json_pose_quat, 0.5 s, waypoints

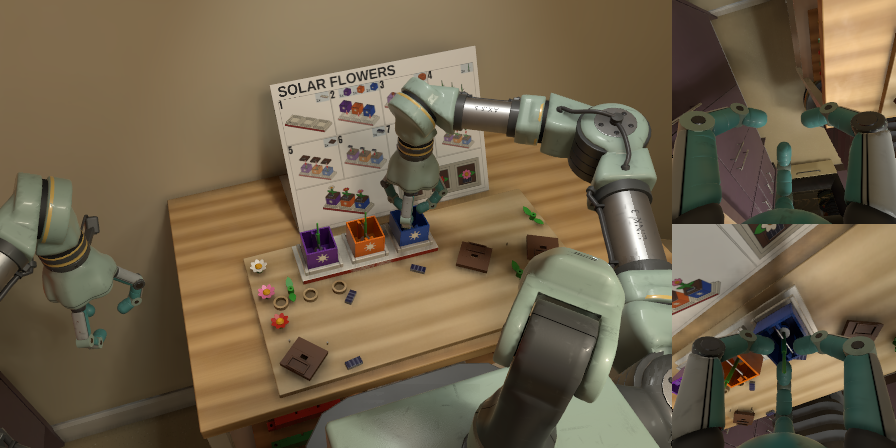R 562 -152 86, -1 -1 -100, -88 -47 1, 25, tips 0 -21 133, 17 10 133, -18 10 132. L 447 387 146, 0 -1 -100, 30 -95 1, 42, tips 0 29 133, 25 -14 133, -25 -14 133. Base. Camera -115 177 847, 66 -18 -73, -29 -96 -3
{"right": {"position": [0.562, -0.152, 0.086], "rotation": [0.006, 0.858, -0.513, -0.004], "gripper": 0.025, "thumb": [0.000, -0.021, 0.133], "index": [0.017, 0.010, 0.133], "middle": [-0.018, 0.010, 0.132]}, "left": {"position": [0.447, 0.387, 0.146], "rotation": [0.003, 0.988, 0.154, 0.000], "gripper": 0.042, "thumb": [0.000, 0.029, 0.133], "index": [0.025, -0.014, 0.133], "middle": [-0.025, -0.014, 0.133]}, "base": [0.000, 0.000, 0.000]}

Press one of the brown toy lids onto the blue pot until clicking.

{"right": {"position": [0.541, -0.197, 0.127], "rotation": [0.006, 0.774, -0.633, -0.004], "gripper": 0.079, "thumb": [0.000, -0.048, 0.147], "index": [0.040, 0.024, 0.147], "middle": [-0.041, 0.024, 0.147]}, "left": {"index": [0.026, -0.015, 0.133], "middle": [-0.026, -0.015, 0.133]}}
